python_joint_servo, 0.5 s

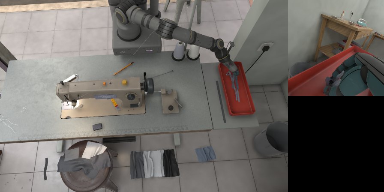R joints -44 77 47 65 60 -40 -50, 331 608 793, -3 48 -87, 95 28 12, 14, tips 13 20 105, 13 58 105, 5 37 62. Torso joints 519. Base. Camera 989 66 1942, -43 0 -91, 5 100 -2
arm.servo_j([-0.761, 1.335, 0.819, 1.138, 1.045, -0.703, -0.869])
arm.gripper.move(0.014)
arm.move_thumb(0.013, 0.020, 0.105)
arm.move_index(0.013, 0.058, 0.105)
arm.move_middle(0.005, 0.037, 0.062)
torso.move(0.519)
base.move(0.000, 0.000, 0.000)

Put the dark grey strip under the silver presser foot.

arm.servo_j([-0.659, 1.174, 0.854, 1.341, 1.086, -0.732, -0.853])
arm.gripper.move(0.015)
arm.move_index(0.013, 0.059, 0.105)
arm.move_middle(0.005, 0.037, 0.063)
